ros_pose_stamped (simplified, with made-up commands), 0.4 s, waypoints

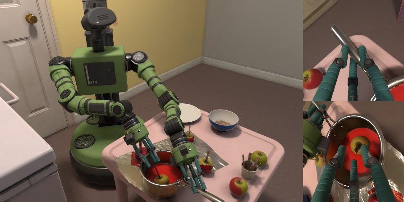R 654 205 560, 60 43 -67, 44 -88 -17, 34. L 789 339 550, 86 18 -47, 25 -96 8, 23. Camera 1267 128 1169, -86 11 -50, 14 99 -2
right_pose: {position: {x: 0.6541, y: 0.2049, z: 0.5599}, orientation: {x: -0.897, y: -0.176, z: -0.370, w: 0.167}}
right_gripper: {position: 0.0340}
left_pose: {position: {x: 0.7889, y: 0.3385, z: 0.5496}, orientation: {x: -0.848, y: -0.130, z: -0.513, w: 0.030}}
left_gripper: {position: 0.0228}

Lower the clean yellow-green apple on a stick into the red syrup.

right_pose: {position: {x: 0.6231, y: 0.1824, z: 0.6465}, orientation: {x: -0.897, y: -0.176, z: -0.370, w: 0.167}}
right_gripper: {position: 0.0511}
left_pose: {position: {x: 0.7878, y: 0.3386, z: 0.5480}, orientation: {x: -0.850, y: -0.130, z: -0.509, w: 0.031}}
left_gripper: {position: 0.0432}
